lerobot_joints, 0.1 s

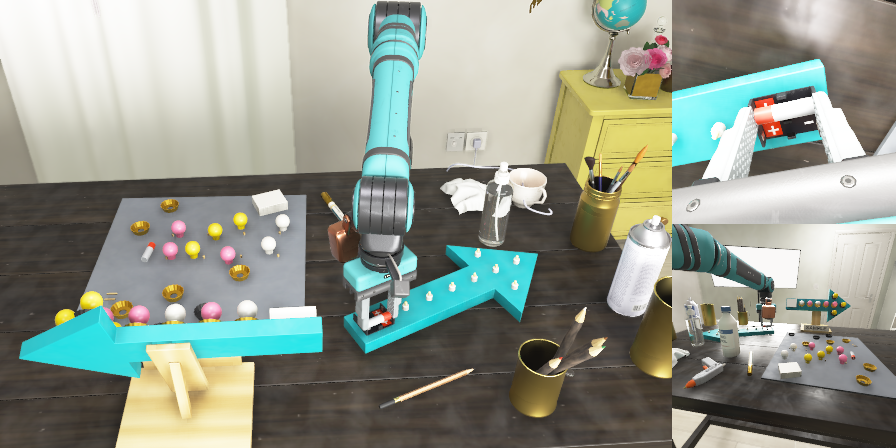R joints -13 14 86 0 79 144, 784 170 50, 0 0 -100, 75 -66 0, 47. Camera 1551 369 834, -75 -27 -60, -33 94 0
{"j1.pos": -13.3, "j2.pos": 14.4, "j3.pos": 86.0, "j4.pos": 0.0, "j5.pos": 79.2, "j6.pos": 144.5, "grip.pos": 43}

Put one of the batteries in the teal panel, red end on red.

{"j1.pos": -13.3, "j2.pos": 14.4, "j3.pos": 86.0, "j4.pos": -0.1, "j5.pos": 79.2, "j6.pos": 144.5, "grip.pos": 52}
